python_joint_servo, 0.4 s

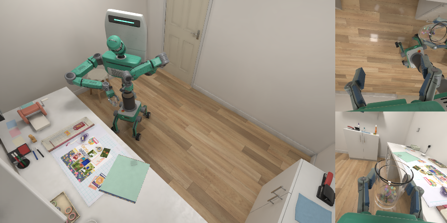R joints 83 24 74 129 -12 57 96, 430 82 925, 63 75 -18, 77 -64 0, 64. L joints 150 35 42 113 -47 -72 41, 424 243 1040, 0 -1 -100, -17 -99 1, 116. Torso joints 235. Base. Camera 1479 805 2104, -67 -12 -73, -25 97 7
right.servo_j([1.446, 0.412, 1.291, 2.252, -0.209, 0.993, 1.673])
right.gripper.move(0.064)
left.servo_j([2.624, 0.607, 0.741, 1.980, -0.828, -1.249, 0.715])
left.gripper.move(0.116)
torso.move(0.235)
base.move(0.000, 0.000, 0.000)

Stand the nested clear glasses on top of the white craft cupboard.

right.servo_j([1.439, 0.423, 1.291, 2.255, -0.224, 0.987, 1.678])
right.gripper.move(0.050)
left.servo_j([2.623, 0.593, 0.744, 1.975, -0.828, -1.251, 0.720])
base.move(-0.039, 0.094, 0.166)
